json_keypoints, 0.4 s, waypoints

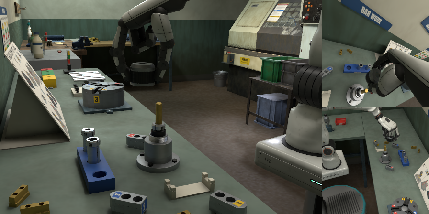R 553 -145 237, 1 -1 -100, 73 -68 2, 48, tips 21 30 176, 34 100 178, 8 100 178, -14 60 80, -31 59 72. Camera 918 501 364, -52 -81 -27, -84 54 1
{"arm": {"points": [551.5, -143.0, 357.2, 528.0, -121.4, 236.6, 578.1, -167.9, 237.8], "thumb": [21.2, 30.2, 176.4], "index": [34.0, 99.7, 178.3], "middle": [8.3, 100.2, 177.8], "ring": [-14.0, 60.2, 79.8], "little": [-31.1, 59.4, 72.4]}}

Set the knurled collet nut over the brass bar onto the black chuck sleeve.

{"arm": {"points": [513.8, -132.2, 327.6, 492.8, -115.4, 207.6, 534.5, -149.8, 207.6], "thumb": [23.4, 61.1, 168.5], "index": [31.8, 82.3, 174.2], "middle": [7.8, 85.8, 173.4], "ring": [-14.2, 60.5, 79.4], "little": [-30.6, 59.4, 72.4]}}
